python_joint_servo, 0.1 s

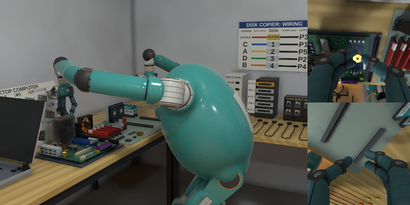R joints 7 86 52 135 -70 116 -63, 286 -386 150, 0 -1 -100, 37 -93 1, 22, tips 0 -20 145, 12 19 146, -12 19 146. L joints 122 38 -73 64 -80 102 -55, 582 57 136, -11 3 -99, -32 -95 1, 7, tips 0 13 144, 12 -11 146, -12 -11 146. Torso joints 378. Base. Camera -87 1540 500, 18 -97 -19, -98 -18 -1
right.servo_j([0.125, 1.501, 0.904, 2.357, -1.227, 2.017, -1.101])
right.gripper.move(0.022)
right.move_thumb(0.000, -0.020, 0.145)
right.move_index(0.012, 0.019, 0.146)
right.move_middle(-0.012, 0.019, 0.146)
left.servo_j([2.123, 0.666, -1.276, 1.117, -1.395, 1.781, -0.960])
left.gripper.move(0.007)
left.move_thumb(0.000, 0.013, 0.144)
left.move_index(0.012, -0.011, 0.146)
left.move_middle(-0.012, -0.011, 0.146)
torso.move(0.378)
base.move(0.000, 0.000, 0.000)

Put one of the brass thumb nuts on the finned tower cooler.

right.servo_j([0.125, 1.502, 0.904, 2.358, -1.227, 2.016, -1.100])
right.move_thumb(0.000, -0.021, 0.145)
left.servo_j([2.088, 0.740, -1.285, 1.074, -1.425, 1.776, -1.088])
left.gripper.move(0.000)
left.move_thumb(0.000, 0.002, 0.140)
left.move_index(0.012, -0.002, 0.142)
left.move_middle(-0.012, -0.002, 0.142)
